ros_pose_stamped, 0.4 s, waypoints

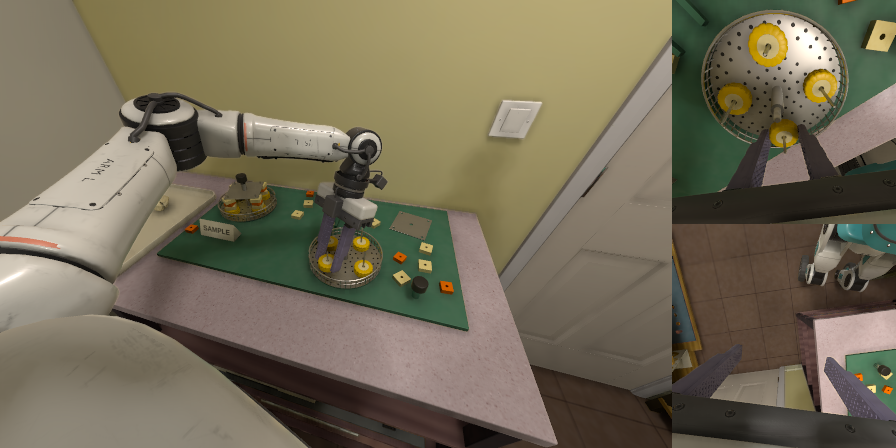R 399 -300 262, 0 0 -100, 0 100 0, 128. L 433 244 41, -33 9 -94, -27 -96 0, 43. Base. Head 32 39. Camera 142 44 433, 66 41 -63, 52 -85 0
right_pose: {position: {x: 0.3989, y: -0.3000, z: 0.2625}, orientation: {x: 0.001, y: -1.000, z: 0.001, w: 0.000}}
right_gripper: {position: 0.1280}
left_pose: {position: {x: 0.4325, y: 0.2437, z: 0.0408}, orientation: {x: -0.976, y: 0.132, z: 0.172, w: 0.024}}
left_gripper: {position: 0.0432}
base: {forward: 0.0000, left: 0.0000, turn_left: 0.000}
head: {pan: 0.550, tilt: 0.682}

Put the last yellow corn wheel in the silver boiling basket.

right_pose: {position: {x: 0.3996, y: -0.2996, z: 0.2626}, orientation: {x: 0.001, y: -1.000, z: 0.001, w: 0.001}}
left_pose: {position: {x: 0.4321, y: 0.2444, z: 0.0093}, orientation: {x: -0.976, y: 0.132, z: 0.170, w: 0.024}}
left_gripper: {position: 0.0373}
base: {forward: 0.0000, left: -0.0001, turn_left: 0.000}
